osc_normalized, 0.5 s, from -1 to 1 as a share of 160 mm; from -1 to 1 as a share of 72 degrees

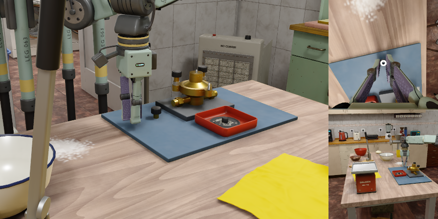R 679 -139 40, 0 0 -100, -95 32 0, 14. Camera 1341 -631 371, -70 61 -36, 65 76 2

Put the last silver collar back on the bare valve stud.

[0.058, 0.253, 0.294, -0.001, -0.002, 0.158, 0.84]
